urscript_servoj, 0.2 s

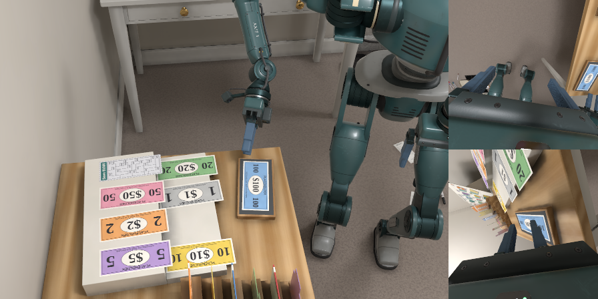R joints 83 120 -135 135 -45 -25 22, 300 -420 849, 86 -3 -51, -51 2 -86, 30. L joints 98 12 -84 93 99 -97 82, 416 -17 1017, 0 0 -100, 0 -100 0, 110. Torso joints 364. Base. Camera 1140 -305 1809, -65 -13 -75, -20 98 0
servoj([1.4454, 2.1024, -2.3573, 2.3586, -0.7806, -0.4296, 0.3770]) # right
rq_move(186) # right
servoj([1.7159, 0.2117, -1.4705, 1.6217, 1.7202, -1.6931, 1.4267]) # left
rq_move(0) # left
set_torso([0.364])
set_base([0.000, 0.000, 0.0000])

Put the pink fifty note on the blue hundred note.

servoj([1.4072, 1.9470, -2.2282, 2.3823, -0.4135, -0.7751, 0.3034]) # right
servoj([1.7124, 0.2108, -1.4664, 1.6203, 1.7171, -1.6965, 1.4266]) # left
set_base([0.000, 0.000, -0.0001])
